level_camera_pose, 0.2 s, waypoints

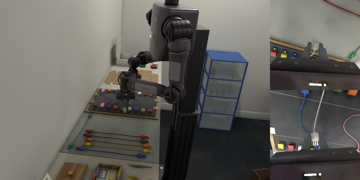R 22 746 1624, -1 100 0, -99 0 -16, 21. L -21 744 1345, -1 100 0, -99 -1 -15, 21. Base. Camera 852, 2 42 91, 100 -6 0
R505687656499600500401500484021 L495686586499600500401499485021 B500500500

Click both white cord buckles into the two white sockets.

R505687657499600500401499484000 L495686587499600500401499485000 B496478449
